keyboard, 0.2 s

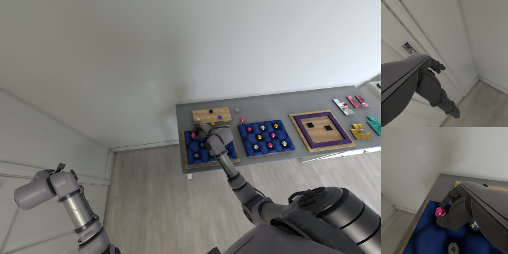R 27 738 323, -55 83 -11, -9 7 99, 12, tips 15 27 124, 22 65 126, 5 44 68, -12 41 60, -27 39 54. L -581 634 69, -5 99 14, 97 9 -24, 96, tips 15 12 123, 26 -105 124, 5 -106 125, -16 -106 122, -40 -102 103. Base. Camera 802, 0 89 45, 100 0 0

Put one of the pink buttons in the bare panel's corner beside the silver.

R> f7 x12
